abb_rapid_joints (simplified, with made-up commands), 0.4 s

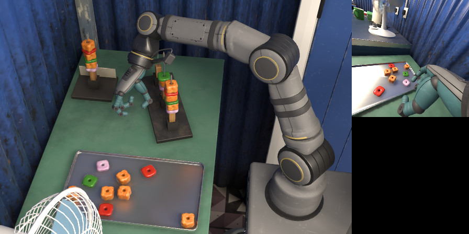R joints 40 23 17 81 37 81 -62, 478 -64 917, -26 32 -91, 78 62 -1, 24, tips 13 14 91, 13 64 92, 6 37 62. Torso joints 370. Base. Camera 260 753 1814, 10 -67 -74, -99 -14 0
MoveAbsJ [40.0,22.7,17.2,81.0,37.0,80.8,-61.6], v10, fine, tool0;
g_MoveTo 24.1;
Set_thumb [13.1,14.0,91.0];
Set_index [13.2,64.5,92.0];
Set_middle [5.6,36.8,62.5];
Set_torso [369.6];
Set_base [0.0,0.0,0.0];

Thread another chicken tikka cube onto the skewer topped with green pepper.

MoveAbsJ [31.1,27.7,21.1,88.2,36.9,66.2,-63.6], v300, fine, tool0;
g_MoveTo 24.2;
Set_thumb [13.8,13.4,91.0];
Set_index [12.8,64.2,91.9];
Set_middle [5.6,36.8,62.6];
Set_base [0.1,0.0,0.0];
